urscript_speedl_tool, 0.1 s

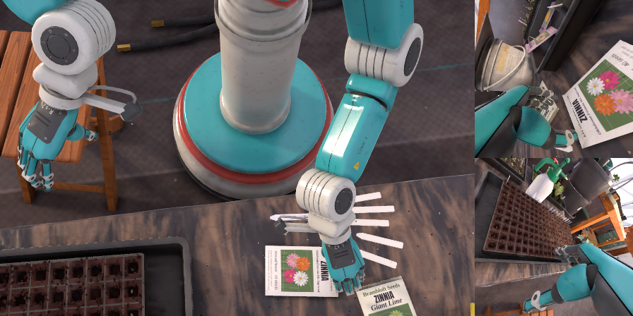R -190 534 211, 0 100 0, -62 0 -79, 63, tips 10 -8 81, 14 69 82, 3 70 83, -8 70 80, -19 69 68. L 155 771 127, 16 99 4, -26 1 97, 46, tips 10 -3 82, 14 -59 83, 3 -59 83, -8 -59 80, -19 -60 72. Camera 806, 1 93 37, 100 -1 0

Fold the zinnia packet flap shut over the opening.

speedl(in_tool([0.000, 0.000, 0.000, 0.00, 0.00, 0.00]), a=5) # right
rq_move(0) # right
set_thumb([0.000, 0.000, 0.000]) # right
set_index([0.000, 0.000, 0.000]) # right
set_middle([0.000, 0.000, 0.000]) # right
set_ring([0.000, 0.000, 0.000]) # right
set_little([0.000, 0.000, 0.000]) # right
speedl(in_tool([-0.009, 0.000, -0.044, 0.00, 0.00, 0.00]), a=5) # left
rq_move(49) # left
set_thumb([-0.002, 0.056, -0.007]) # left
set_index([0.001, -0.048, 0.000]) # left
set_middle([0.000, -0.054, 0.000]) # left
set_ring([0.000, -0.056, 0.000]) # left
set_little([0.000, -0.045, -0.021]) # left
